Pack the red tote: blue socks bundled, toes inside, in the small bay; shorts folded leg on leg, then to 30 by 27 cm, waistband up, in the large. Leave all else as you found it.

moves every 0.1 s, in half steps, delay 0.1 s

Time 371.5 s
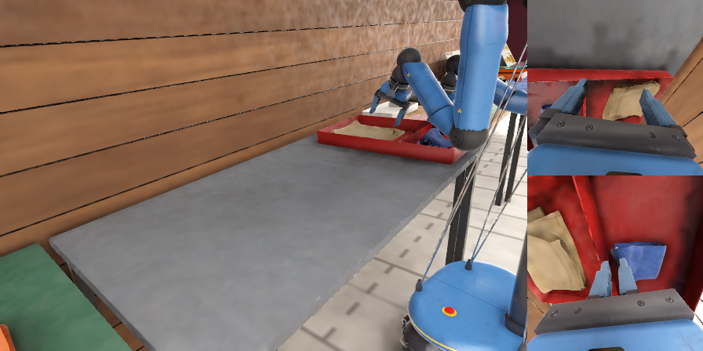C521 R666589604481597518569526433017e736568552 L606572573482590540432459561094e640569492

R503530493495500493500
R503528493494500495500
R500522496495500496500
R501518498497500496500
R501520498497500496500
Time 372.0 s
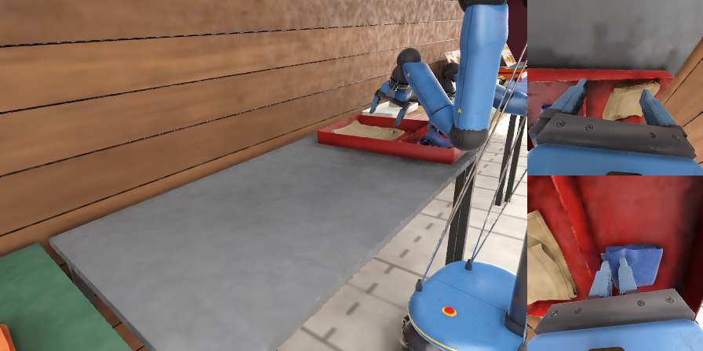C521 R667596603486598514571520432017e736568552 L606572573482590540432459561094e640569492

R501522498
R500522500496500498500
R501522498496500498500
R501520498497500496500
R502516501
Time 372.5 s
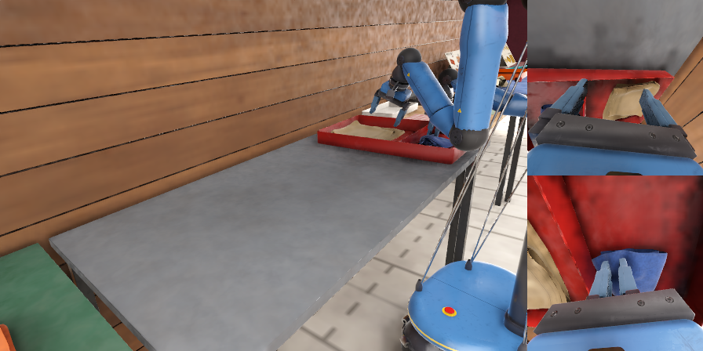C521 R667602602489599511571516431017e736568552 L606572573482590540432459561094e640569492

R500508500
hold
hold
R502498501
R501490503501500503500
R498478504503500504500
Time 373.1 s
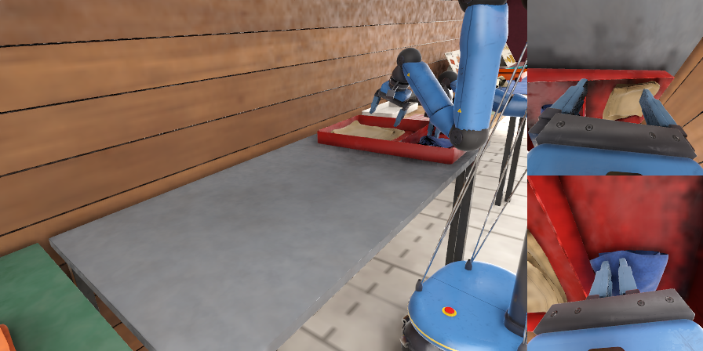C521 R667603602489599511571516431017e736568552 L606572573482590540432459561094e640569492

R498470504505500504500
R497464505506500505500
R497460505507500508500
R497458505507500508500
R499460506507500508500
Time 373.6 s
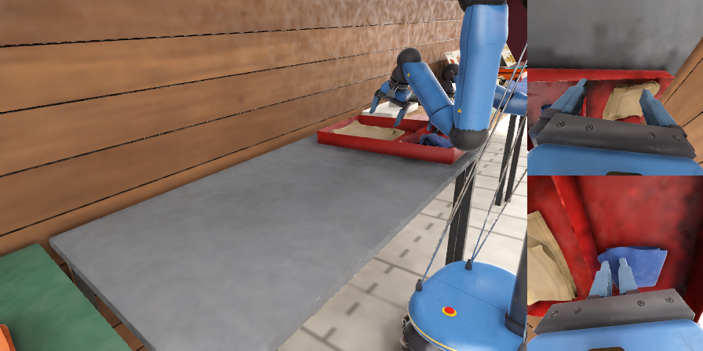C521 R666594604483597516570524432017e736568551 L606572573482590540432459561094e640569492

R497462505506500505500
R498468504505500504500
R498474504505500504500
R499484502
hold
